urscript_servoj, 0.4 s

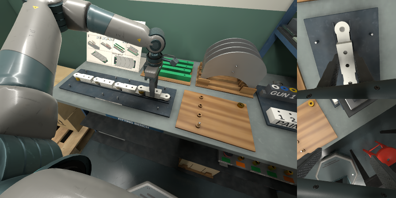R joints 129 54 -90 125 -58 106 -73, 419 -282 312, 7 -10 -99, -54 -84 4, 128. L joints 111 41 -117 113 -80 72 -16, 557 214 56, 0 0 -100, -99 -13 0, 36. Torso joints 548. Base. Head 26 48. Camera 126 34 512, 61 29 -74, 43 -90 0
servoj([2.2511, 0.9339, -1.5627, 2.1744, -1.0156, 1.8555, -1.2812]) # right
rq_move(0) # right
servoj([1.9429, 0.7101, -2.0464, 1.9694, -1.3990, 1.2597, -0.2752]) # left
rq_move(184) # left
set_torso([0.548])
set_base([0.000, 0.000, 0.0000])
set_head([0.4482, 0.8302])

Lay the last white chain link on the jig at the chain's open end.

servoj([1.9337, 0.7045, -2.0477, 1.9547, -1.3922, 1.2650, -0.2948]) # left
rq_move(205) # left
set_base([0.000, 0.000, -0.0002])
